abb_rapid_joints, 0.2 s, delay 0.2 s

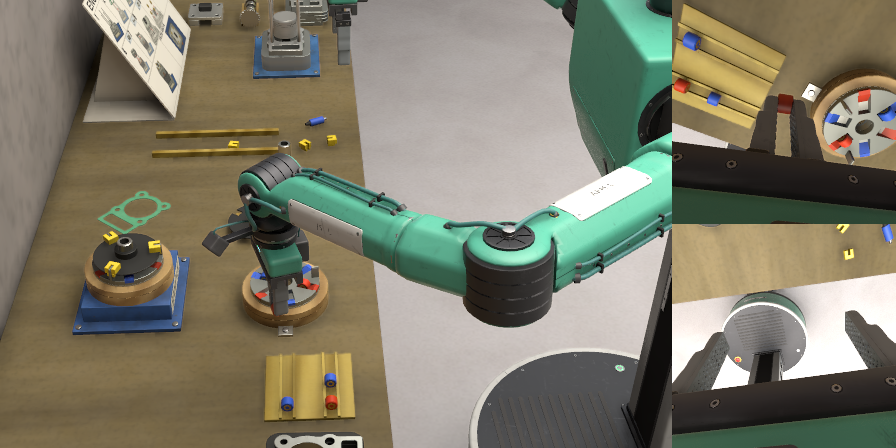R joints 114 48 -95 108 109 -97 60, 533 -224 299, 0 0 -100, 0 -100 0, 110. L joints 92 38 -98 86 92 -84 62, 663 224 105, 0 0 -100, 24 -97 0, 13. Torso joints 584. Camera 655 1341 1082, -6 -80 -60, -100 8 -1
T_ROB_R: MoveAbsJ [113.9,47.7,-95.4,107.6,109.0,-96.9,60.3], vmax, fine, tool0;
T_ROB_R: g_MoveTo 110.0;
T_ROB_L: MoveAbsJ [92.4,38.3,-97.7,86.3,91.8,-83.8,61.9], vmax, fine, tool0;
T_ROB_L: g_MoveTo 12.8;
Set_torso [584.2];

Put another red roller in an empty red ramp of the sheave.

T_ROB_R: MoveAbsJ [114.5,47.5,-95.1,107.2,109.5,-97.5,60.3], vmax, fine, tool0;
T_ROB_L: MoveAbsJ [92.4,26.8,-98.4,81.0,93.0,-82.9,89.7], vmax, fine, tool0;
T_ROB_L: g_MoveTo 9.0;
Set_torso [578.0];
